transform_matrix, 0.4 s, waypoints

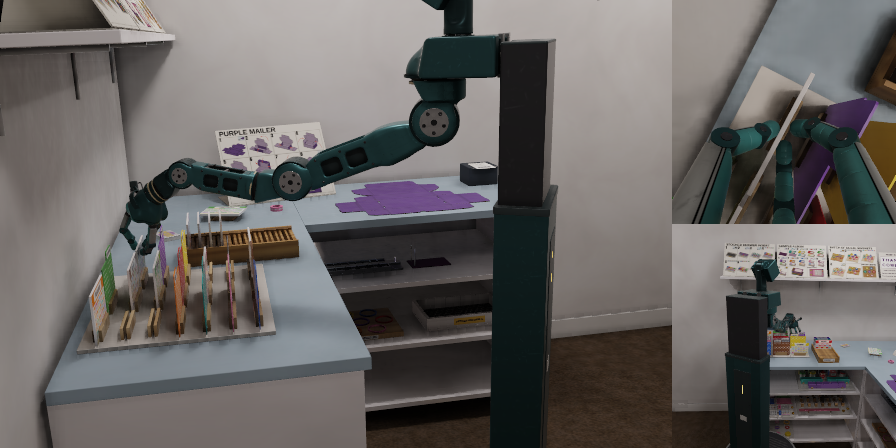R 800 106 109, 39 -17 -90, -84 -47 -27, 15, tips 0 -14 153, 14 8 152, -14 8 152. Base. Camera -273 1531 603, 35 -90 -26, -94 -35 -4
matrix: 0.382 -0.837 0.391 0.800 -0.863 -0.475 -0.174 0.106 0.331 -0.271 -0.904 0.109; gripper: 0.015; thumb: 0.000 -0.014 0.153; index: 0.014 0.008 0.152; middle: -0.014 0.008 0.152
base: 0.000 0.000 0.000

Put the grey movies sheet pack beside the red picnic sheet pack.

matrix: 0.382 -0.837 0.393 0.801 -0.863 -0.475 -0.173 0.106 0.331 -0.273 -0.903 0.107; gripper: 0.006; thumb: 0.000 -0.014 0.152; index: 0.008 0.004 0.152; middle: -0.008 0.005 0.152
